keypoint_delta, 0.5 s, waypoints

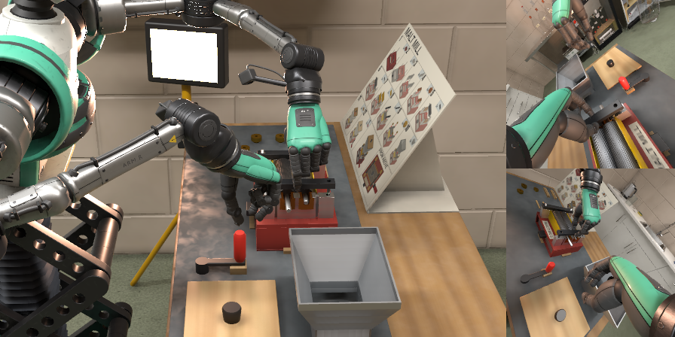R -7 656 1029, 0 100 0, 80 0 60, 18, tips 15 31 124, 23 63 125, 6 64 125, -10 40 66, -21 39 60. L 81 708 1227, 1 100 1, -4 -1 100, 4, tips 15 -34 124, 16 -61 125, 7 -45 63, -10 -43 56, -22 -42 51. Base. Camera 858, 0 49 87, 100 0 0

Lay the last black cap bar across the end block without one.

R500500500496499497503499503t500501500r500500500l499500500 L499506502501500495500500504t502483494i503517494m500500500r500500500l500500500
